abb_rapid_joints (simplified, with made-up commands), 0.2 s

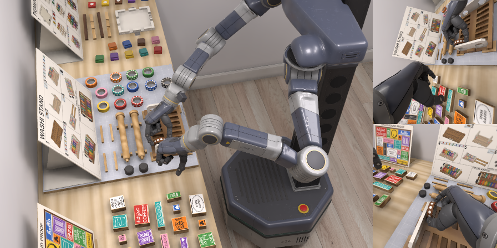R joints -8 48 -54 72 20 -59 69, 540 188 66, -3 52 -86, 100 7 1, 26, tips 14 18 124, 16 73 125, 6 45 63, -10 42 56, -22 42 51. L joints 77 72 -74 97 75 -66 -33, 521 369 161, 22 26 -94, -75 66 0, 34, tips 15 -13 124, 15 -80 126, 6 -44 74, -10 -40 66, -21 -39 60. Torso joints 545. Base. Camera 567 1299 1476, -7 -64 -77, -99 13 -2
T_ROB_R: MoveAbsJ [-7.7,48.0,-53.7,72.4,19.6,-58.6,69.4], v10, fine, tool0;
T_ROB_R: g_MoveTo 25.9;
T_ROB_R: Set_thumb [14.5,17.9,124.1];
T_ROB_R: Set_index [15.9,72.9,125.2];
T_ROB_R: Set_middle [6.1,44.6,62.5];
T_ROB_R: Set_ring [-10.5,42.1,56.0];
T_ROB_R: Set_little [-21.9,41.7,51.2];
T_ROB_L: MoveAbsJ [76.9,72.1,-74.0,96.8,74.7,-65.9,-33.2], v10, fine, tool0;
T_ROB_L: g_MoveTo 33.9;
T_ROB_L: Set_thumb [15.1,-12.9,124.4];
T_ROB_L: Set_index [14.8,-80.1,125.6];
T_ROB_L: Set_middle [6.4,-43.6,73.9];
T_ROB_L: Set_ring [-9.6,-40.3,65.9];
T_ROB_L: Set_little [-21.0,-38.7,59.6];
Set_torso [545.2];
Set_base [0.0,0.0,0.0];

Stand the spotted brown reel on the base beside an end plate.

T_ROB_R: MoveAbsJ [-8.0,47.9,-53.8,71.9,18.9,-59.0,70.0], v30, fine, tool0;
T_ROB_R: g_MoveTo 10.7;
T_ROB_R: Set_thumb [15.8,33.2,121.3];
T_ROB_R: Set_index [17.2,59.0,122.2];
T_ROB_R: Set_middle [6.1,44.6,62.4];
T_ROB_R: Set_ring [-10.7,42.3,55.6];
T_ROB_R: Set_little [-21.3,41.2,51.6];
T_ROB_L: g_MoveTo 33.7;
T_ROB_L: Set_thumb [15.0,-13.0,124.4];
T_ROB_L: Set_index [15.2,-80.7,125.6];
T_ROB_L: Set_middle [6.4,-43.1,73.7];
T_ROB_L: Set_ring [-9.6,-40.3,66.1];
T_ROB_L: Set_little [-20.8,-38.7,59.6];
Set_base [0.0,0.1,0.0];
